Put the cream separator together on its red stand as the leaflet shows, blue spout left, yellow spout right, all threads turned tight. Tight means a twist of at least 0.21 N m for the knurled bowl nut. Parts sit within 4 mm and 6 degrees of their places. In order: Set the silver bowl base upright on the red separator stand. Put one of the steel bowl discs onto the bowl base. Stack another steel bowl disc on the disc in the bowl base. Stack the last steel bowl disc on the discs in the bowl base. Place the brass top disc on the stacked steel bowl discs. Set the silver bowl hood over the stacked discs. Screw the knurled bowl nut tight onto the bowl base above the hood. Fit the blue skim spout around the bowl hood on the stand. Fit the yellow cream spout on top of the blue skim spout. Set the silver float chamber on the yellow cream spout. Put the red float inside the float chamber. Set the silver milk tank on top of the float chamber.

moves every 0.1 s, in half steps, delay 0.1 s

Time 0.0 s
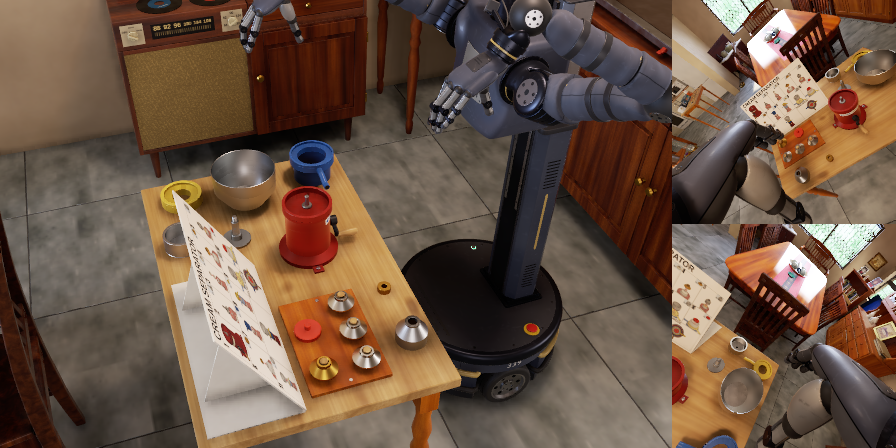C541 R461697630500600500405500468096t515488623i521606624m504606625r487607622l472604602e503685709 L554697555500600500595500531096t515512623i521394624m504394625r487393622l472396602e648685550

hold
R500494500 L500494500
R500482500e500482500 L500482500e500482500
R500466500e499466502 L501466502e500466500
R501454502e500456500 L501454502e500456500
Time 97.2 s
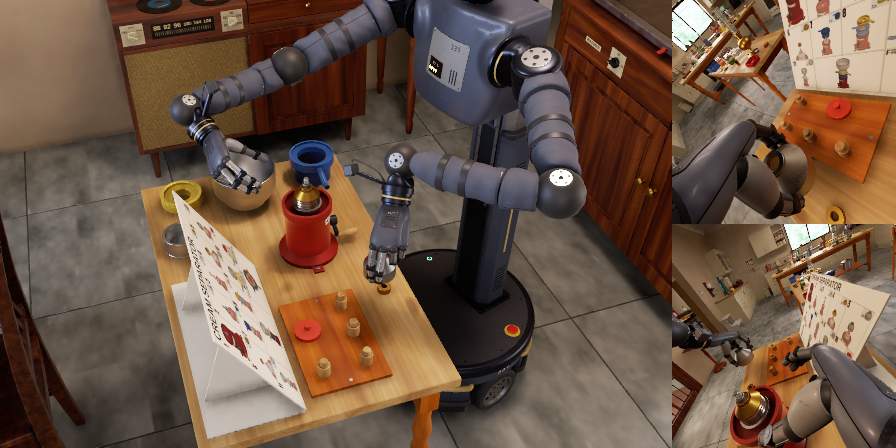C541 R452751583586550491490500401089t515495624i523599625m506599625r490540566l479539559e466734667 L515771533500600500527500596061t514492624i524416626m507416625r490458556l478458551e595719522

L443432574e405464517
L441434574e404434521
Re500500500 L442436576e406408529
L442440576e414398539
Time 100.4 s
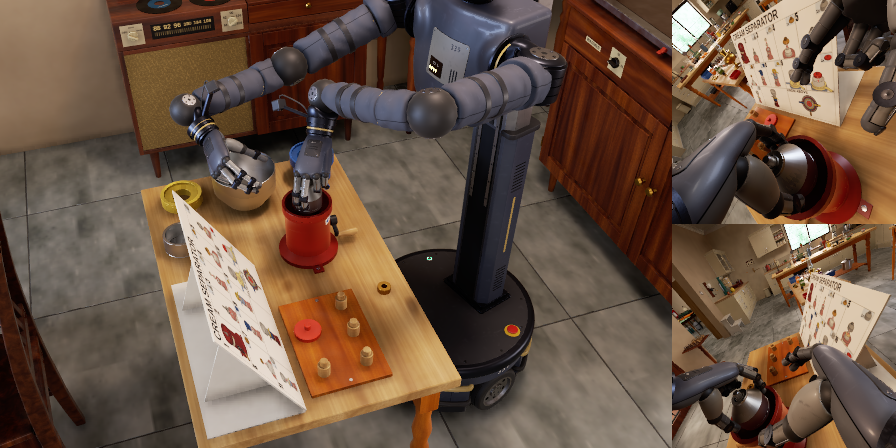C541 R452751583586550491490500401089t515495624i523599625m506599625r490540566l479539559e466734668 L478765580500600500527500596061t514492624i524416626m506417625r489457556l478458551e539693550

Lt501488500i500506500m500505500
Lt501500500i500500501m500501500
Lt500502500i500498500m500499500
Lt500502500i500497500m500497500
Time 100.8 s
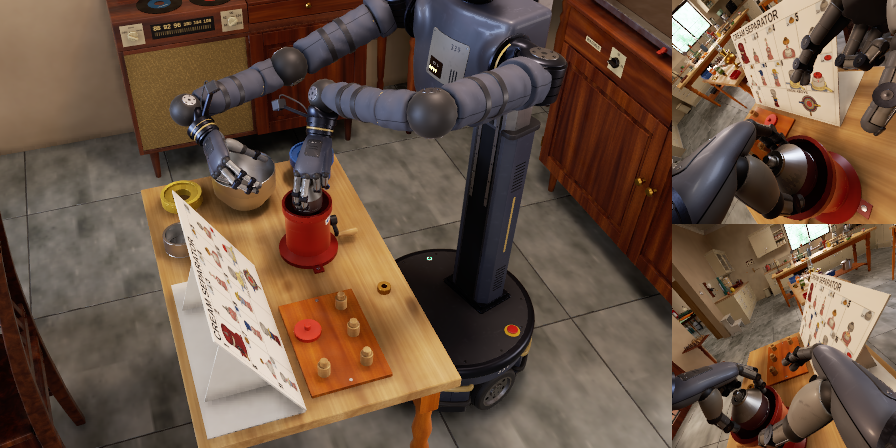C541 R452751583586550491490500401089t515495624i523599625m506599625r490540566l479539559e466734668 L478765580500600500527500596062t514493624i524415626m506416626r489457556l478458551e539693550

Lt500503500i500496500m500496500
Lt500507500i500493500m500492500r500501502l500501501
Li500493500m500492500r500501504l501502505
Ll500501504
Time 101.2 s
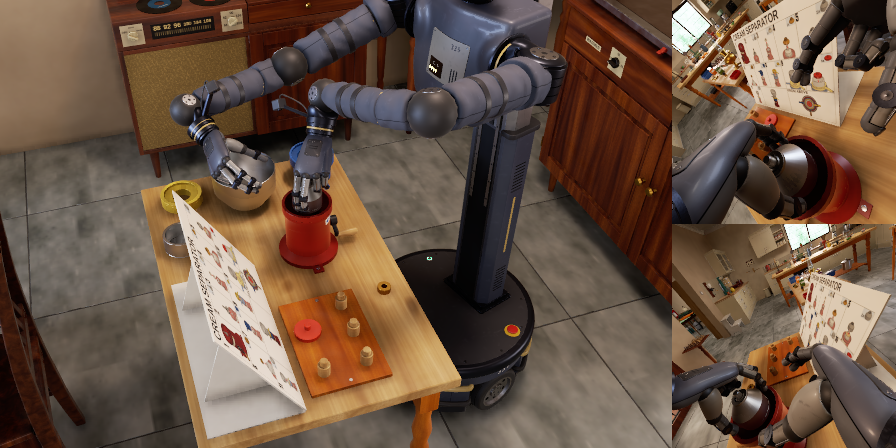C541 R452751583586550491490500401089t515495624i523599625m506599625r490540566l479539559e466734667 L478764580500600500527500596075t514499625i524409626m506409626r490458557l478459551e539693550

Lt501501500r500501506l501502504
Ll501501504
Lr500501505l501501504
Lr500500502
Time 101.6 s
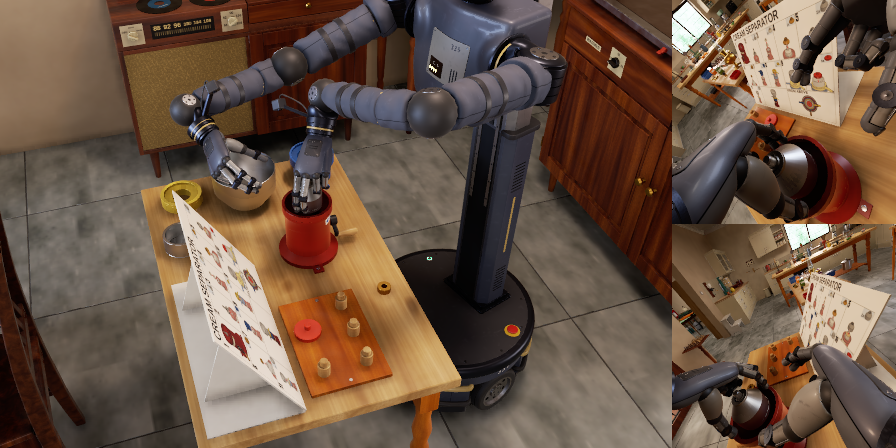C541 R452751583586550491490500401089t515495624i523599625m506599625r490540566l479539559e466734667 L478764580500600500527500596081t515501624i524406626m506406625r490459563l479461557e539693550

L500494500r500500502
L500482500
L510470493l500500501
L527464479
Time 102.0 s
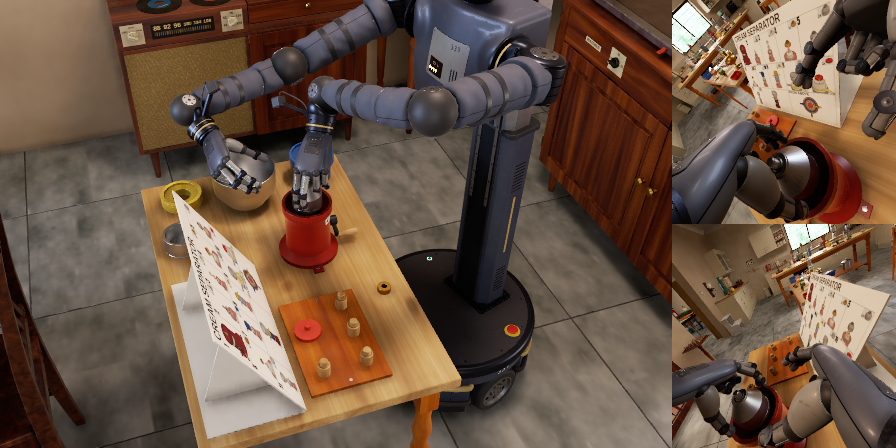C541 R452751583586550491490500401089t515495624i523599625m506599625r490540566l479539559e466734667 L478763580500600500527500596080t515501624i524406626m506406625r490459566l479461559e540692550

L548476460
L570502441e564488443
L581526431e574496440
L583538431
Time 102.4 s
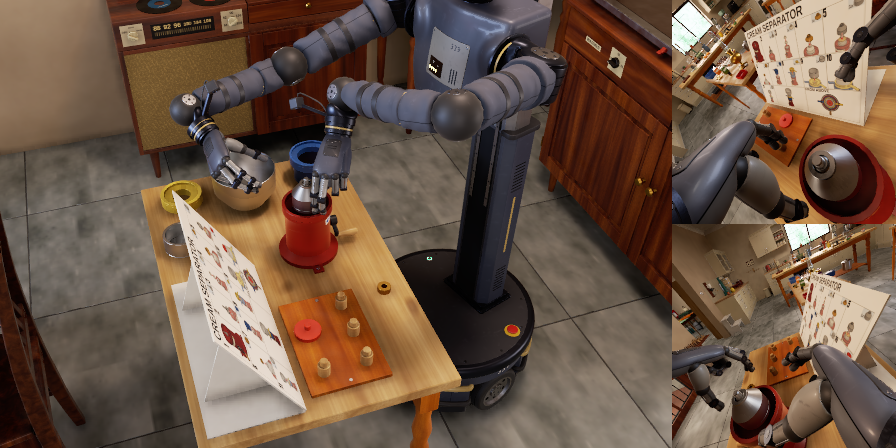C541 R452751583586550491490500401089t515495624i523599625m506599625r490540566l479539559e466734667 L490759570499600500527500596081t515501624i524406626m506406625r490459566l478461560e550688541

L580546434
L577552437
L574560440e572526463
L568568443
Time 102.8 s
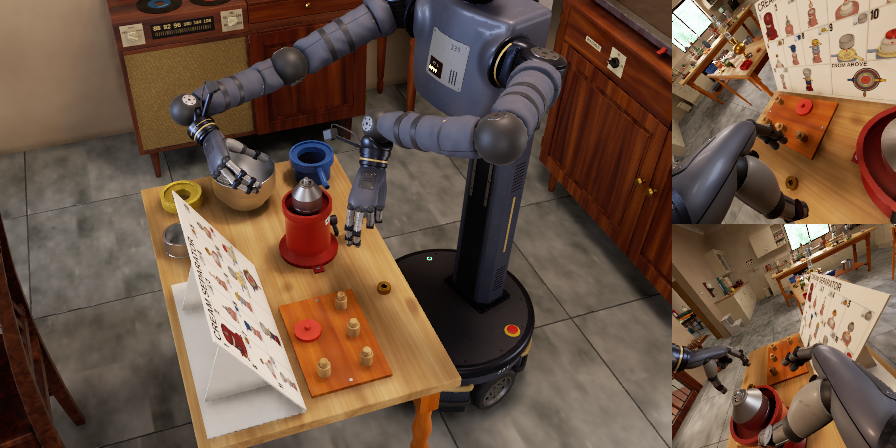C541 R452751583586550491490500401089t515495624i523599625m506599625r490540566l479539559e466734668 L508770555500600500527500596081t515501624i524406626m506406625r490459566l478461560e568692529

L559572453
L544572466
L526562477e519528492
L514544490
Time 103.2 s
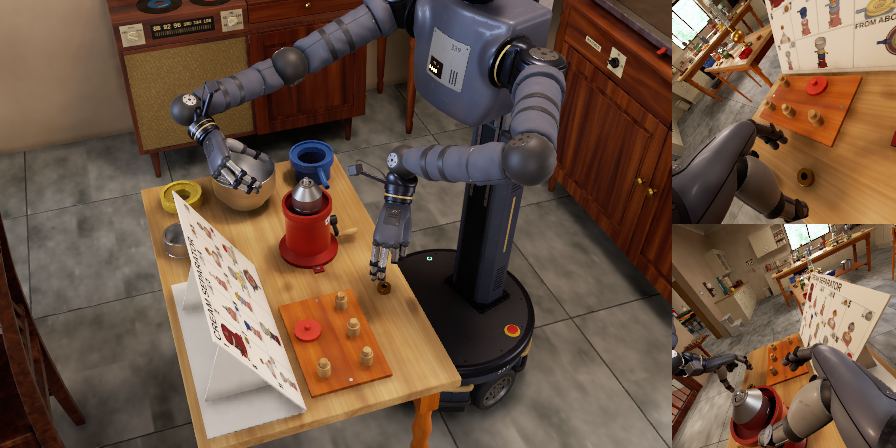C541 R452751582586550491490500401089t515495624i523599625m506599625r490540566l479539559e466734668 L520786546500600500527500596081t515501624i524406626m506406625r490459566l478461560e580700523

L504524499
L500508500
hold
hold
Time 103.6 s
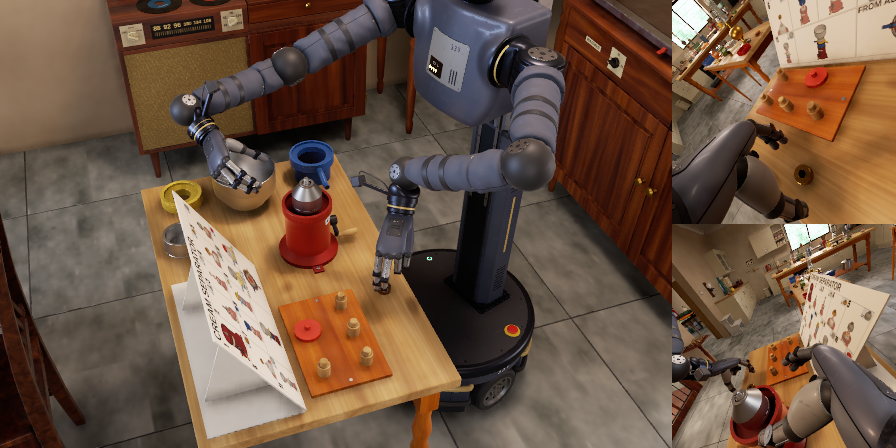C541 R452751583586550491490500401089t515495624i523599625m506599625r490540566l479539559e466734668 L521791545500600500527500596081t515501624i524406626m506406625r490459566l478461560e581703523

L500512500t500492500i500506500m500508500
L500526500t500488500i500510500m500512500e499526502
L500536500t500489500m500512500e504536499
L500542500t500489500i500509500m500512500e497538503
